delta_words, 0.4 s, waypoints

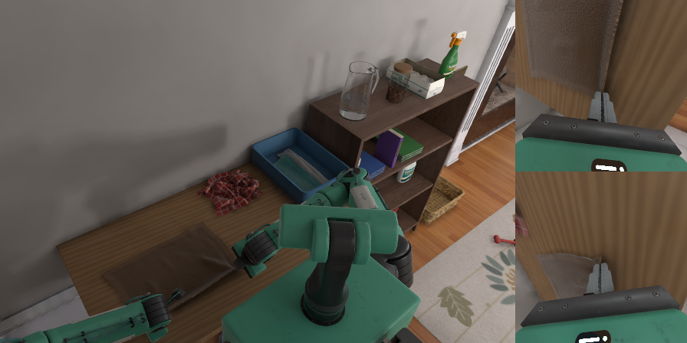R -14 1130 818, -29 90 34, 56 44 -70, 2. L -271 1131 610, -27 90 34, 56 43 -71, 3. Base. Camera 1158, 3 66 75, 100 -4 0

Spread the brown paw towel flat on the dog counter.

R left 1 near 1 tipaway 0 close 2 L right 0 tipaway 0 open 1 B500500500
